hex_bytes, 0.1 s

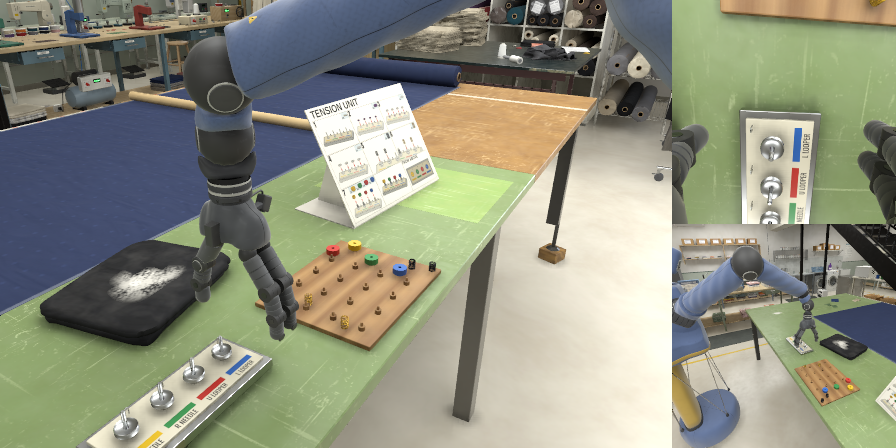R -145 467 698, 0 100 0, 85 0 -53, 138, tips 0 -80 180, 15 81 180, -15 81 180. Base. Camera 1422, 0 43 90, 100 0 0

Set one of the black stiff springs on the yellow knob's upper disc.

8008008008008008000008007EE7F280084B7EE8008467ED800800800
